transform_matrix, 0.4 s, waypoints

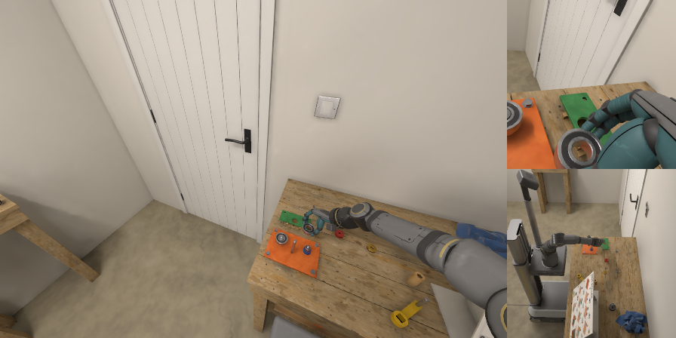R 460 148 76, -23 29 -93, 79 61 -1, 40, tips 14 10 104, 19 63 105, 5 63 105. Base. Camera 25 194 644, 73 31 -60, 39 -92 0
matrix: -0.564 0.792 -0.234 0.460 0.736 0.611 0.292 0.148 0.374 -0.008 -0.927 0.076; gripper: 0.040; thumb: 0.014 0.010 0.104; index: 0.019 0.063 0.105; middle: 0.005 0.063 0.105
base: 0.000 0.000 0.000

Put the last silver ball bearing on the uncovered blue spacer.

matrix: -0.566 0.792 -0.230 0.455 0.736 0.611 0.293 0.147 0.372 -0.004 -0.928 0.079; gripper: 0.026; thumb: 0.016 0.033 0.100; index: 0.018 0.053 0.103; middle: 0.005 0.053 0.102
base: -0.054 -0.010 0.000
